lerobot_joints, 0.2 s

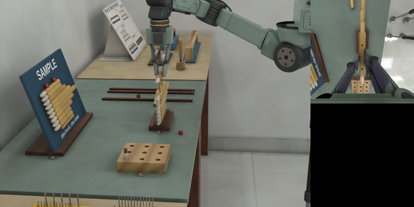R joints 35 109 -73 98 -68 103 159, 678 148 1011, 0 0 -100, -100 0 0, 15. Torso joints 617. Base. Camera 453 1819 1460, 14 -94 -32, -99 -14 -2
{"j1.pos": 34.7, "j2.pos": 108.8, "j3.pos": -72.8, "j4.pos": 98.2, "j5.pos": -68.3, "j6.pos": 103.2, "j7.pos": 158.8, "grip.pos": 13, "t1.pos": 616.9, "forward.pos": 0.0, "left.pos": 0.0, "turn_left.pos": 0.0}

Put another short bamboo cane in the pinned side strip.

{"j1.pos": 34.9, "j2.pos": 108.3, "j3.pos": -73.3, "j4.pos": 98.9, "j5.pos": -68.7, "j6.pos": 102.6, "j7.pos": 158.9, "grip.pos": 0, "t1.pos": 616.9, "forward.pos": 0.0, "left.pos": 0.0, "turn_left.pos": 0.0}
